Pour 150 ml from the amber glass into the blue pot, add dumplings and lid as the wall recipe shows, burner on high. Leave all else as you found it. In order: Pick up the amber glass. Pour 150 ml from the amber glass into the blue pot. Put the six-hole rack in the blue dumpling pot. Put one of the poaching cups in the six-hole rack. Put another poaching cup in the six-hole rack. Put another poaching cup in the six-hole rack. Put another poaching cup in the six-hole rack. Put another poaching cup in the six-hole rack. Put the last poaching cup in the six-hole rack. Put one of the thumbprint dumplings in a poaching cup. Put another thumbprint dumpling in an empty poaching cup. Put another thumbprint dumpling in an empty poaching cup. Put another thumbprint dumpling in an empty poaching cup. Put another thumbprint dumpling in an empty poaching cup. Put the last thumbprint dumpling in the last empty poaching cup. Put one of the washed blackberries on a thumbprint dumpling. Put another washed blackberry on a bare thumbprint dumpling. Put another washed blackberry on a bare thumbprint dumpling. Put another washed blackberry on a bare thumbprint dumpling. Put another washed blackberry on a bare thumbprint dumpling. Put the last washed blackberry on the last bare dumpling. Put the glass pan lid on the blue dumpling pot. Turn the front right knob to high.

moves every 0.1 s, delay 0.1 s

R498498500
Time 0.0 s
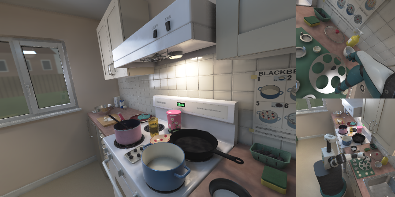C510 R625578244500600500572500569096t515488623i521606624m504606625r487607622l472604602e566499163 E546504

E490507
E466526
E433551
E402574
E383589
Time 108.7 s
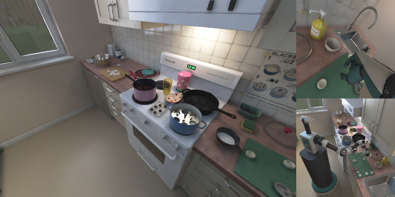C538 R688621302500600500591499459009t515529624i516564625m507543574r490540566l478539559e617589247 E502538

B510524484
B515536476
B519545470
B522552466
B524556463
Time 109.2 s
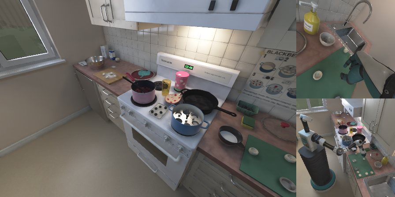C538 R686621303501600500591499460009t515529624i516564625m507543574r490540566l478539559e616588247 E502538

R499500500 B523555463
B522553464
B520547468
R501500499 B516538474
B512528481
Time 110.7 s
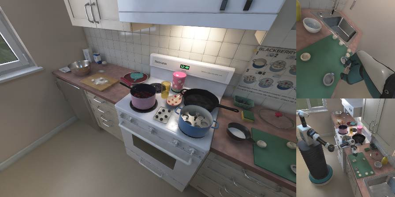C538 R688621302501600500591499459009t515529624i516564625m507543574r490540566l478539559e618589246 E502538

R500511497500503500500
R501525496500506500500
R501541495500508500500
R501548496500507500500
R500547497500504500500
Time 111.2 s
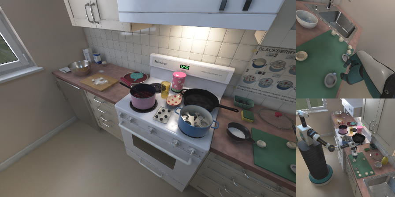C538 R689634301500600500588500452009t515529624i516564625m507543574r490540566l478539559e614593250 E502538

R499538498
R498529498
R498521499
R498511499
hold
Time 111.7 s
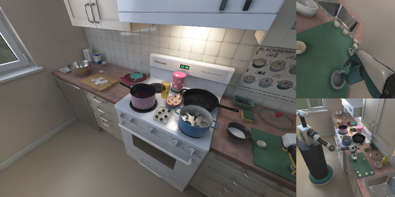C538 R689651301500600500587500450009t515529624i516564625m507543574r490540566l478539559e608600256 E502538

hold
Rt500505500i500495500
hold
Rt499505500i500495500
Rt500504500i501494500
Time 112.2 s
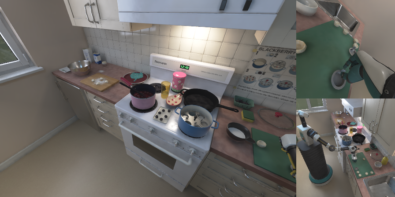C538 R689652301500600500587500450004t515533624i516561626m507543574r490540566l478539559e608600256 E502538

Rt500504500i501495500
Rt500504500i501494500
Rt500504500i501494500
Rt500504500
Rt500502499
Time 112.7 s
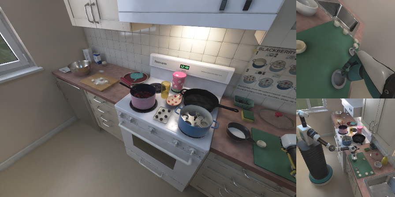C538 R689652300500600500587500450000t515538625i517554626m507543574r490540566l478539559e608600256 E502538

Rt501507497i501493497m500501498r500500498l501500498
Rt501508497m500500497r500500497
Rt501511497i501493498m500500497l501500497
Rt501510497i501495498m500500497r500500497
Ri500495498m500500497r500500497l500500498
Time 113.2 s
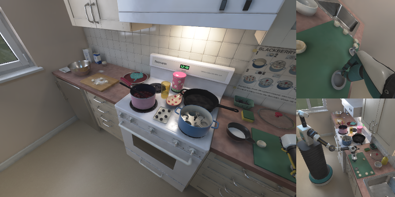C538 R689652300500600500587500450000t515537625i517550625m507543571r490540563l479539557e608600256 E502538

Rm500500497r500500497l500500498
hold
Ri501492498m500500497r500501498l500501498
hold
R498497498
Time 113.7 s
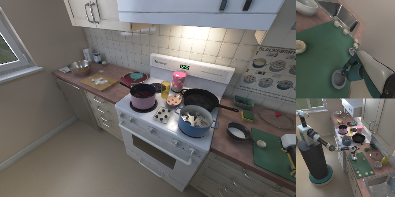C538 R689652300500600500587500450000t515539624i516553626m507543567r490540560l479540554e608600256 E502538

Ri501491497m500501499r499501498l500501499
hold
hold
R498484499
R498469499
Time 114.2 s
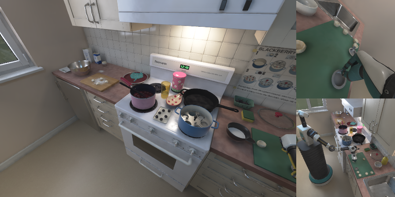C538 R689652300500600500587500450000t515539624i516552626m507544565r490542557l478541552e608600255 E502538

R499454498
R497446499
R491443503500499500500
R483449508500496501500
R469467517500492501500
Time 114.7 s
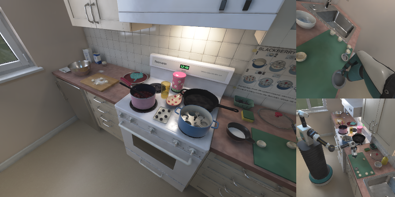C538 R687627302501600500587499451000t515539624i516552626m507544565r490542557l478541552e614593250 E502538

R457484524500488500500
R450495529500486500500
R449498530500486501500
R449499531500485501500
R449499530500485501500
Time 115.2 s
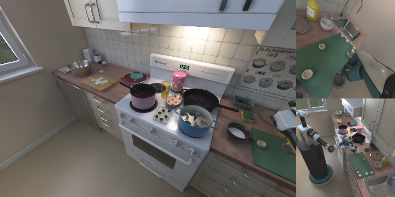C538 R665621315500600500596500471000t515539624i516552626m507544565r490542557l478541552e613596249 E502538

R450499530500485500500
R450499530500485500500
R449499530500485501500
R450498529500485501500
R451498529501485500500
